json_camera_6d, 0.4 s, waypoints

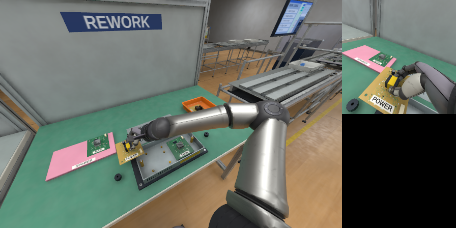R -172 131 481, -50 81 32, -48 -56 68, 22, tips 12 22 104, 20 56 106, 5 56 105, -9 36 47. Base. Camera 1306, 0 -77 -63
{"arm": {"position": [-0.172, 0.131, 0.481], "rotation": [-0.725, -0.185, -0.664, -0.477, -0.561, 0.677], "gripper": 0.022, "thumb": [0.012, 0.022, 0.104], "index": [0.020, 0.056, 0.106], "middle": [0.005, 0.056, 0.105], "ring": [-0.009, 0.036, 0.047]}, "base": [0.000, 0.000, 0.000]}

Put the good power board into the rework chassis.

{"arm": {"position": [-0.067, 0.143, 0.486], "rotation": [-0.727, -0.183, -0.662, -0.480, -0.554, 0.680], "gripper": 0.007, "thumb": [0.013, 0.033, 0.102], "index": [0.020, 0.050, 0.105], "middle": [0.005, 0.052, 0.104], "ring": [-0.009, 0.035, 0.048]}, "base": [0.000, 0.000, 0.000]}
